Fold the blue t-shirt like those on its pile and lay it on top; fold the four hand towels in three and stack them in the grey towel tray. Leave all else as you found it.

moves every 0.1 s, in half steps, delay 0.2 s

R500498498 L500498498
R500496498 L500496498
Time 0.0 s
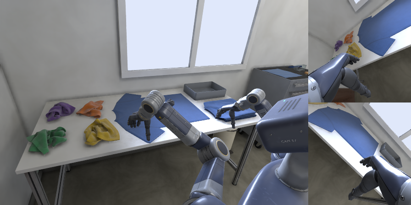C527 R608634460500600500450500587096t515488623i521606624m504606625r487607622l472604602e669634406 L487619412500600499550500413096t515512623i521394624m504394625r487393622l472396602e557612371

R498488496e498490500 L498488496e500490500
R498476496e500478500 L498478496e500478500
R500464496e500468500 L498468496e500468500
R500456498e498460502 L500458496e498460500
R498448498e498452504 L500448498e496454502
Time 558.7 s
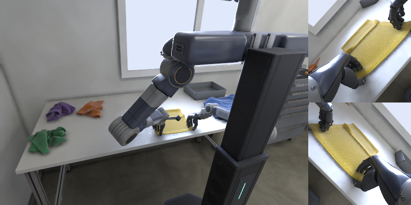C527 R568667490498600503447496584024t515526625i521564626m504567625r487566622l472568609e615605397 L514667475500600504503504400025t515475625i521436625m504435625r488434622l473429610e471598383

R498506502t500505500i500493500m500496501r500495500l500495500 L500504506t500494500i500505500m500505500r500505500l500505500
R498508504t500505500i500493499m500495500r500495500l500495500 L500504506t500494499i500505500m500504500r500505500l500506500
R498508502t500505500i500492499m500495500r500495500l500495500 L500506506t500494499i500505500m500504500r500505500l500506500
R498506502t499505499i500493499m500496500r500495500l500495500 L500506504t500495500i500505500m500504501r500505500l500506500
R498506502t499505500i500494500m500496501r500495500l500495500 L500506504i500505500m500504501r500505500l500506500
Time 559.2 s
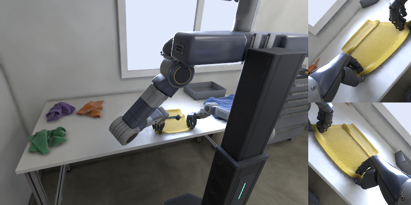C527 R567667492498600504447496584008t516534625i521555626m504559625r487558622l472560609e615606399 L514667477500600504503504400008t515466624i521444625m504443625r488442622l472437610e472598385

Rt500506499m500496500r500494500l500495500 Lt500495500i500505500m500504500r500505500l500506500
R500508498t500502499i499500499m500495500r500494500l500495500 Lt500493499i500505499m500505500r500505500l500506499
Ri499500500m500495500r500494500l500495500 Lt500497499i500506499m500505500r500505500l500506499
R502506498m500495500l501495500 Li500502500m500505500r500505500l500506500
Rm500495500 L502506498t502479493i499509496m500504497
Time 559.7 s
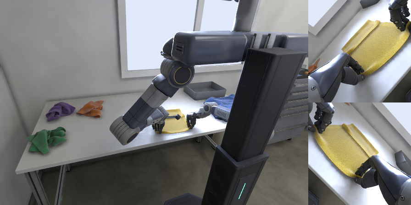C527 R566667492498600503447496584004t515533625i521552625m504553625r487549622l472552609e615607400 L514667478500600504503504400003t515467626i521449626m504448626r488450622l472447609e472599386

Rm500495500 Lt504463484i498517492m501507495
Rt502519494i500491496m500496498 Lt507451473i497524487m501511493
Rt504535485i499482492m500493495
Rt506546475i497476487m501489493
hold
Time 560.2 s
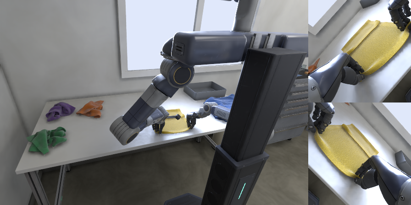C527 R566667492498600503446496584001t515534624i521550625m504550625r487547622l473549609e615607400 L514667478500600504503504400000t515464625i521449626m502450624r488453622l472451609e472599386

Ri498476487
Rt506543475i497475487m503489494
R502504500t506544475 L500504500
R502496502m502488494 L498496502
R500486504 L498486504498500500500
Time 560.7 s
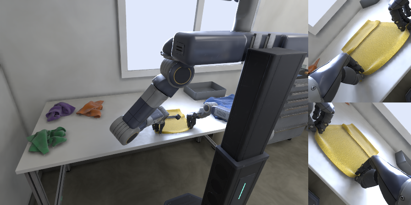C527 R566667492498600503446496584000t516536624i521550626m504550625r487547622l473549609e615607400 L514667478500600504503504400000t515464625i521449626m502450624r488453622l472451609e472599386

R498474510500500498500i497474486m500487493 L498474510
R496464516 L498464514
R494460518498500500500 L498458518
R494460522 L494458522498500500500
R492460528498500498500 L492460528
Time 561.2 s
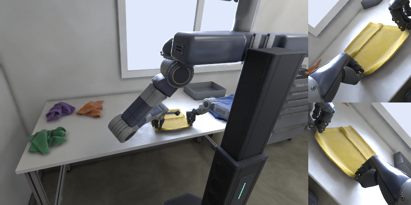C527 R565659495499600502446498584000t516537624i521551626m503548625r487547622l473549609e615609403 L513659481500600503503503400000t515464625i521449626m502450624r488453622l472451609e469597389

R493462532498500498500 L493464532498500500500
R491468536496500500500 L491468534496500500500
R489474536496500500500 L491472536496500500500
R489478540496500496500 L491478540494500500500
R489482542494500496500 L489484542492500500500
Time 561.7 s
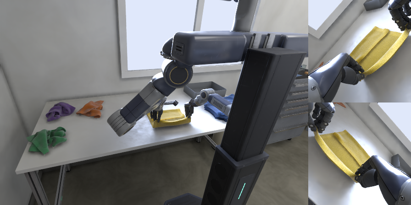C527 R562650504500600499446501584000t516537624i521551626m503548625r487547622l473549609e617615419 L510650490500600499503499400000t515464625i521449626m502450624r488453622l472451609e467596398

R489488544492500496500 L487488544492500500500
R487490546492500496500 L487490546492500500500
R487492546492500496500 L489492546492500500500e491480562
R487496544492500496500 L489496546492500500500
R487504544494500496500 L487502546492500500500
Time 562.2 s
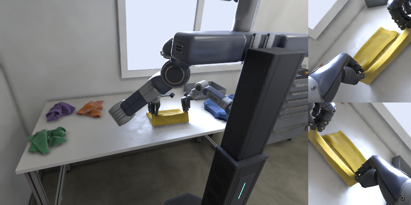C527 R559647517505600492447509584000t516537624i521551626m503548625r487547622l473549609e622617446 L506647502501600491503491400000t515464625i521449626m502450624r488453622l472451609e465593414

R487508544494500496500 L487508544492500500500
R487514544494500496500 L489514544494500500500
R489518544494500496500e497478566 L489518544494500500500
R489520542494500496500 L489520540492500500500
R491522538494500496500 L489522538494500500500
